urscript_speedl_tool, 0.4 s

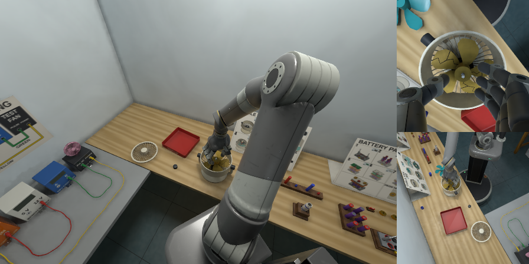R 104 726 515, -2 100 -1, -95 -3 -31, 53, tips 0 -39 176, 30 37 178, 0 37 178, -30 37 178. Base. Head -27 46. Camera 891, 0 72 70, 100 0 0

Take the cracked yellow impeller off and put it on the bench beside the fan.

speedl(in_tool([0.001, -0.001, 0.058, 0.00, 0.00, 0.00]), a=5)
rq_move(166)
set_thumb([0.000, 0.000, 0.000])
set_index([0.000, 0.000, 0.000])
set_middle([0.000, 0.000, 0.000])
set_ring([0.000, 0.000, 0.000])
set_base([0.000, 0.000, 0.000])
set_head([0.00, 0.00])
